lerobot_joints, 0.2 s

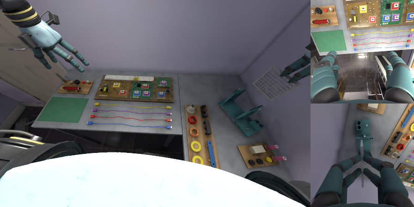R joints 110 64 -99 63 -85 102 63, 507 -499 335, -1 2 -100, -44 90 2, 0, tips 19 -8 130, 19 8 131, -19 8 131, -19 -8 131. L joints -6 112 21 107 115 -96 114, 396 387 384, 0 0 -100, 0 -100 0, 112, tips 19 66 131, 19 -66 131, -19 -66 131, -19 66 131. Torso joints 783. Base. Head 8 60. Camera 120 9 646, 50 7 -86, 14 -99 0
{"right_j1.pos": 109.6, "right_j2.pos": 64.0, "right_j3.pos": -99.4, "right_j4.pos": 63.2, "right_j5.pos": -84.9, "right_j6.pos": 101.7, "right_j7.pos": 62.9, "right_grip.pos": 0, "right_thumb_x.pos": 18.6, "right_thumb_y.pos": -8.2, "right_thumb_z.pos": 130.3, "right_index_x.pos": 18.6, "right_index_y.pos": 7.9, "right_index_z.pos": 130.9, "right_middle_x.pos": -18.6, "right_middle_y.pos": 8.4, "right_middle_z.pos": 130.7, "right_ring_x.pos": -18.6, "right_ring_y.pos": -7.8, "right_ring_z.pos": 130.8, "left_j1.pos": -5.7, "left_j2.pos": 112.2, "left_j3.pos": 20.6, "left_j4.pos": 107.5, "left_j5.pos": 115.5, "left_j6.pos": -96.1, "left_j7.pos": 114.1, "left_grip.pos": 100, "left_thumb_x.pos": 18.6, "left_thumb_y.pos": 66.1, "left_thumb_z.pos": 131.1, "left_index_x.pos": 18.6, "left_index_y.pos": -66.1, "left_index_z.pos": 131.0, "left_middle_x.pos": -18.6, "left_middle_y.pos": -66.1, "left_middle_z.pos": 131.0, "left_ring_x.pos": -18.6, "left_ring_y.pos": 66.1, "left_ring_z.pos": 131.0, "t1.pos": 782.8, "forward.pos": 0.0, "left.pos": 0.0, "turn_left.pos": 0.0, "pan.pos": 8.0, "tilt.pos": 59.5}

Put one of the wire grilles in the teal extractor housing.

{"right_j1.pos": 103.8, "right_j2.pos": 63.2, "right_j3.pos": -100.2, "right_j4.pos": 59.5, "right_j5.pos": -85.0, "right_j6.pos": 94.8, "right_j7.pos": 57.9, "right_grip.pos": 0, "right_thumb_x.pos": 18.6, "right_thumb_y.pos": 6.1, "right_thumb_z.pos": 123.4, "right_index_x.pos": 18.6, "right_index_y.pos": -15.0, "right_index_z.pos": 117.7, "right_middle_x.pos": -18.6, "right_middle_y.pos": -14.5, "right_middle_z.pos": 118.2, "right_ring_x.pos": -18.6, "right_ring_y.pos": 15.4, "right_ring_z.pos": 118.3, "left_j1.pos": -5.6, "left_j2.pos": 112.1, "left_j3.pos": 20.6, "left_j4.pos": 107.5, "left_j5.pos": 115.4, "left_j6.pos": -96.3, "left_j7.pos": 114.1, "left_grip.pos": 100, "left_thumb_x.pos": 18.6, "left_thumb_y.pos": 66.1, "left_thumb_z.pos": 131.1, "left_index_x.pos": 18.6, "left_index_y.pos": -66.1, "left_index_z.pos": 131.0, "left_middle_x.pos": -18.6, "left_middle_y.pos": -66.1, "left_middle_z.pos": 131.0, "left_ring_x.pos": -18.6, "left_ring_y.pos": 66.1, "left_ring_z.pos": 131.0, "t1.pos": 782.8, "forward.pos": 0.0, "left.pos": 0.1, "turn_left.pos": 0.0, "pan.pos": 8.0, "tilt.pos": 59.5}
